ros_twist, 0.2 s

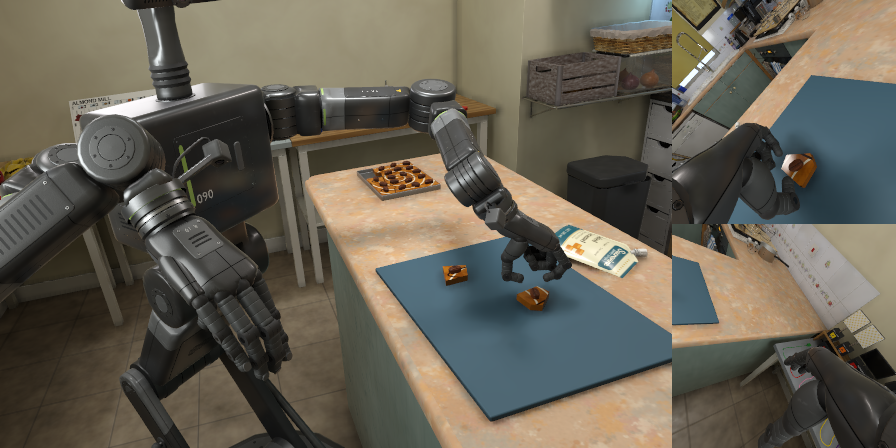R 402 -268 1132, 0 0 -100, 100 0 0, 96, tips 15 -12 123, 21 106 124, 4 106 125, -13 107 122, -28 104 102. L 549 254 953, -1 0 -100, -85 -53 1, 18, tips 17 -24 107, 17 -70 108, 6 -44 74, -10 -40 66, -21 -39 60. Base. Camera 781 -538 1458, -58 69 -42, 79 60 -10

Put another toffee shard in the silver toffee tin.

right_twist: {linear: {x: 0.000, y: 0.000, z: 0.000}, angular: {x: 0.00, y: 0.00, z: 0.00}}
right_gripper: {position: 0.096}
right_thumb: {thumb_x: 0.000, thumb_y: 0.000, thumb_z: 0.000}
right_index: {index_x: 0.000, index_y: 0.000, index_z: 0.000}
right_middle: {middle_x: 0.000, middle_y: 0.000, middle_z: 0.000}
right_ring: {ring_x: 0.000, ring_y: 0.000, ring_z: 0.000}
right_little: {little_x: 0.000, little_y: 0.000, little_z: 0.000}
left_twist: {linear: {x: 0.020, y: -0.025, z: -0.032}, angular: {x: 0.00, y: 0.00, z: -0.13}}
left_gripper: {position: 0.018}
left_thumb: {thumb_x: 0.000, thumb_y: 0.000, thumb_z: 0.000}
left_index: {index_x: 0.000, index_y: 0.000, index_z: 0.000}
left_middle: {middle_x: 0.000, middle_y: 0.000, middle_z: 0.000}
left_ring: {ring_x: 0.000, ring_y: 0.000, ring_z: 0.000}
left_little: {little_x: 0.000, little_y: 0.000, little_z: 0.000}
cmd_vel: {linear: {x: 0.000, y: 0.000}, angular: {z: 0.00}}
